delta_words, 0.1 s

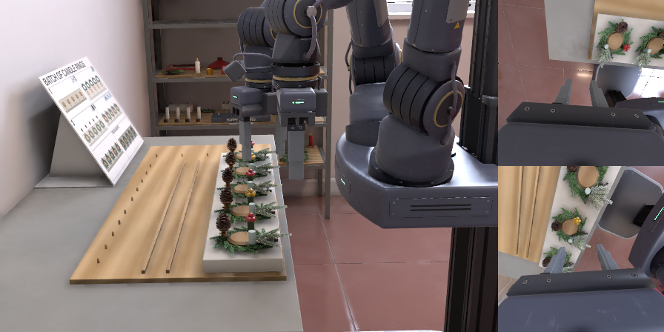R 21 297 1086, 0 100 0, 89 0 46, 60. L 63 260 861, 0 100 0, 0 0 100, 34. Base. Camera 459, -1 29 96, 100 2 0

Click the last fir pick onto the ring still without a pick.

R right 11 up 18 away 10 ccw 13 B500500500
